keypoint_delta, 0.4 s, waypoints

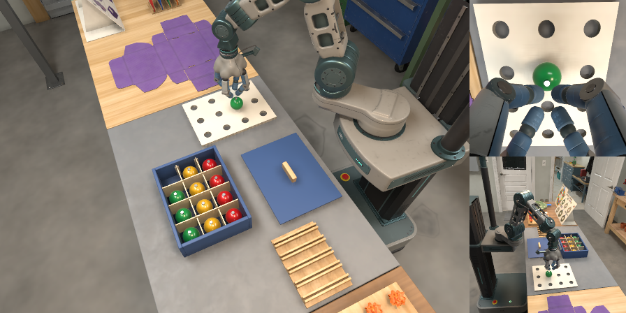R -62 825 870, 0 100 0, -37 0 -93, 20, tips 0 -19 157, 19 0 157, 0 20 157, -20 0 157. Base. Camera 931, -5 82 57, 100 7 0

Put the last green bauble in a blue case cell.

R509529505502499504498499496i500500500m500500500r500500500 B500500500
